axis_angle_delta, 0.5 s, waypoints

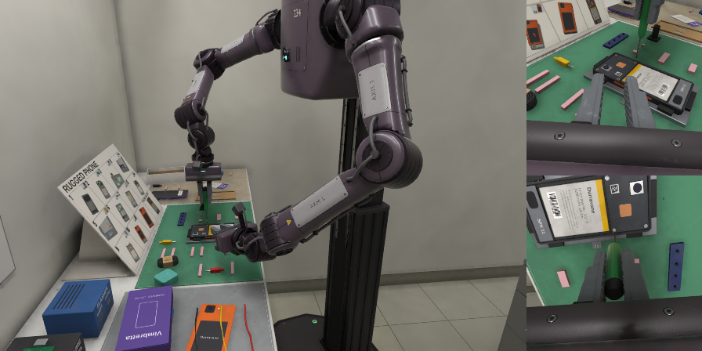R 361 -168 112, 0 0 -100, 97 -26 0, 14. L 354 6 90, 31 -93 -21, -95 -31 0, 20. Base. Camera 504 862 562, -30 -89 -34, -95 32 0

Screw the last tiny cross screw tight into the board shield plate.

right position: -0.2 0.2 -0.1; rotation: 0.00 -0.01 -1.00 45.0; gripper: 0.0
left position: 0.0 0.0 0.0
